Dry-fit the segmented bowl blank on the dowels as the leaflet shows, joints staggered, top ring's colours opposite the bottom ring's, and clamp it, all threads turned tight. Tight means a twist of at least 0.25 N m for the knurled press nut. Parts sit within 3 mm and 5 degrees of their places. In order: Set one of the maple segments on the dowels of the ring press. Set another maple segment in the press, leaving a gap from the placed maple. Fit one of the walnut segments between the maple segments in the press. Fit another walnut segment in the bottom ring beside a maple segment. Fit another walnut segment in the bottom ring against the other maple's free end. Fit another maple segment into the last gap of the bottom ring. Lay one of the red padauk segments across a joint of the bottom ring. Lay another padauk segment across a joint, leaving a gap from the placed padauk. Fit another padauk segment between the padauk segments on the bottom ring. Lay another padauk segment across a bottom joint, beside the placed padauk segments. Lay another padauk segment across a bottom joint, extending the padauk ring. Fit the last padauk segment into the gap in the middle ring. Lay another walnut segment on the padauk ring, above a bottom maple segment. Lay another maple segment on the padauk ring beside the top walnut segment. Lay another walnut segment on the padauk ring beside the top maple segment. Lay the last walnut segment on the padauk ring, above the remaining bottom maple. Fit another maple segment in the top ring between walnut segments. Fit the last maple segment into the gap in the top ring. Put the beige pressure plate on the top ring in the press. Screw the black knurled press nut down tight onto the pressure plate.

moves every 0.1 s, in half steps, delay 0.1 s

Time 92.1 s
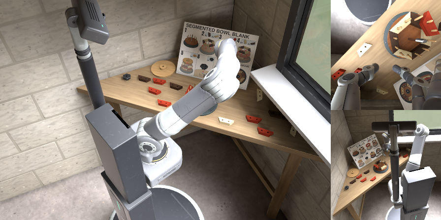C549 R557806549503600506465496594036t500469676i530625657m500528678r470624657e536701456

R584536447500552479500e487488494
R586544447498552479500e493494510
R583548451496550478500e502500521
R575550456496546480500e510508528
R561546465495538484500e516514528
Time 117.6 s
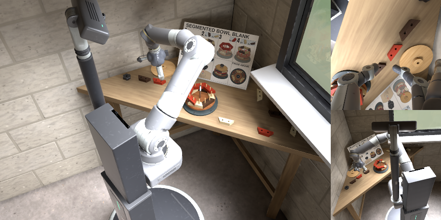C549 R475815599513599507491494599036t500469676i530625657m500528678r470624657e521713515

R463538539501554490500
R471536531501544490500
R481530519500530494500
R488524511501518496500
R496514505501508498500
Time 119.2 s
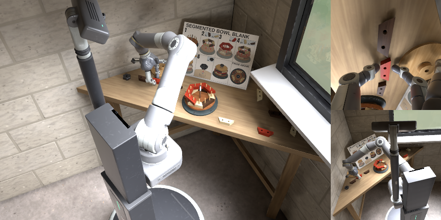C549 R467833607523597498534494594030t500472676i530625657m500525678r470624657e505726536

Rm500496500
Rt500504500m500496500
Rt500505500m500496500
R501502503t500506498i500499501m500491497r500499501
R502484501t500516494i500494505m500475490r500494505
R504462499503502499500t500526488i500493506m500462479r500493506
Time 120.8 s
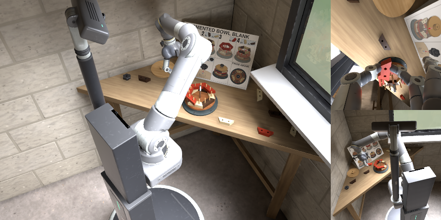C549 R501803587516597484588494547020t500477675i530602673m500520677r470600674e518706510

R597484445498558499500i500496502e531488443
R592482447498554499500i500496502r500497501e523486446
R588478448498552499500e518486451
R585480449498552499500e515488452
R590490449498552499500i500498501e518494455
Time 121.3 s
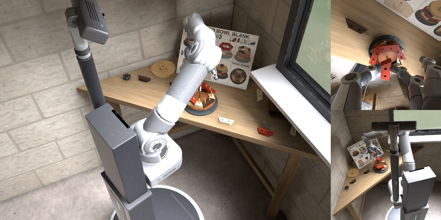C549 R527798572505597478600494495020t500477675i530597676m500520677r470594676e526701494

R587508450500552500500e523502461
R562538463500538500500e528514479
R534560479498520499500e528522496
R513556493
R503538499t500523490i500499500m500464481
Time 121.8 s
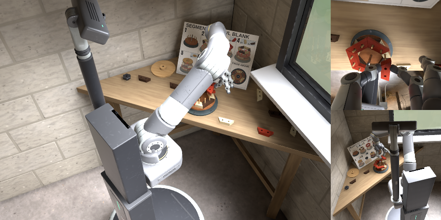C549 R543806562496597477592494461020t500477675i530596676m500520677r470594676e532703486

R500516500501500498500t500526489m500460479
Rt500524490i500499500m500463481
R500500500t500519493i500496501m500471487r500497501
Rt500513495i500494502m500479491r500495502
Rt500511496i500497501m500482493r500497501
Ri500501500r500500501
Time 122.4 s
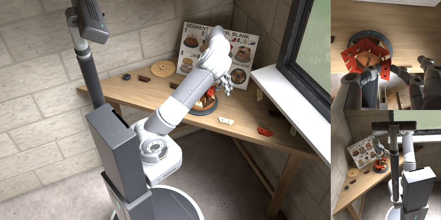C549 R544809562497597477592493461021t500476675i530590678m500520677r470591677e534705487

Ri500503499r500502499
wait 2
R498502499497500501500i500502499r500502499
R499506497495500503500
R501512498
R501518498
R501522498
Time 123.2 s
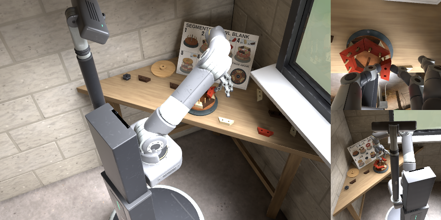C549 R544811562496597475592494461021t500476675i530594676m500520677r470594676e534706489

R500526500
R500530500
R501528498t500510497m500483494
R500520500t500509498m500485495
R500512500t500509497e509510499
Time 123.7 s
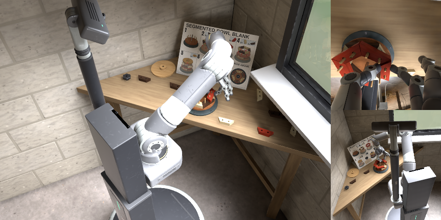C549 R544818562496597474592494461021t500476675i530594676m500520677r470594676e536709490

Rt500508498m500488496
Rt500508497m500486495
Rt500509497m500485494
Rt500510497m500483494
Rt500508497m500487495
Rt500503499m500495499
R501500498t500499500m500501500
Rt500498500m500502500
R501494498t500497500m500503500
R503476499500498500500t500496500m500504500
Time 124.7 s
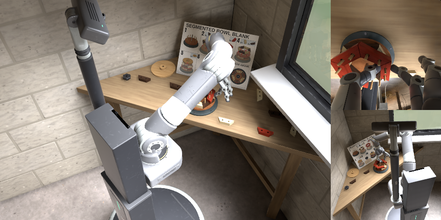C549 R544819562496597475592494461025t500474675i530594676m500522678r470594676e537710490

R506460494500494500500t500496500i500502499m500504500r500502499
R521464481497484501500t500498500i500507497r500507497
R536474467497474501500i500516491m500502500r500519490
R544486461497470501500t500499500i500517491m500502500r500520489
R547494456495466503500i500516490r500519488e507494473
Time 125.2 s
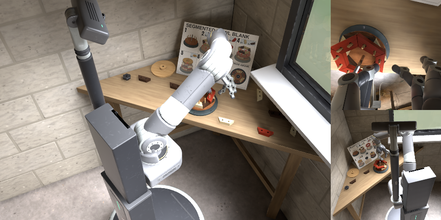C549 R548812558499596474596494472033t500470675i530601673m500527678r470601673e535706486

R553506452495460503500i500514490r500514490e509498471
R564514445494454500500i500512491r500509492e506496468
R569516436494448500500e505494464
R570520432494444500500i500505496r500504497e504492459
R569522434494446498500e503492459
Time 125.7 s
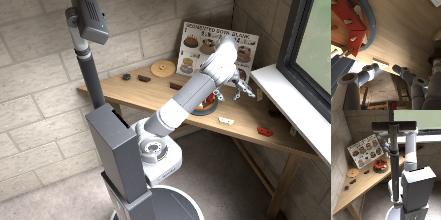C549 R564813543509595471599495514035t500470675i530623658m500528678r470620661e536704477

R564522438494452498500e500494460
R557520445495456496500r500502498e499494462
R555518446495458496500e499494462
R552518447495460496500e499496462
R552518449497460497500
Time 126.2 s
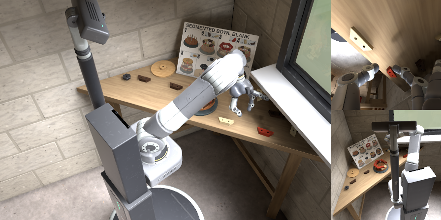C549 R582819526523593473582496557035t500469675i530625657m500528678r470625657e537702466

R554518450497460497500
R552518449497462495500
R546516454497466495500
R537514461499470497500e501502463
R527510475499480497500e503504471
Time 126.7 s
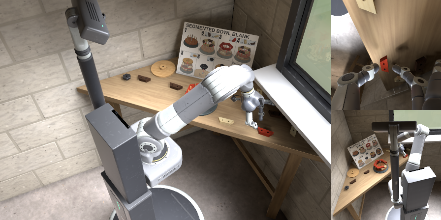C549 R597824513535592481555496583035t500469675i530625657m500528678r470625657e536702455

R517506485499488497500
R506502494
hold
hold
hold
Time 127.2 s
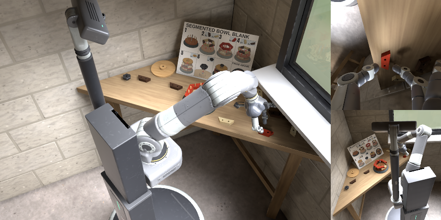C549 R601826509538591484546496589035t500469675i530625657m500528678r470625657e537702451

R500500500
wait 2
R502512501
R503524499
R500532500
R500532500t500503500m500497500
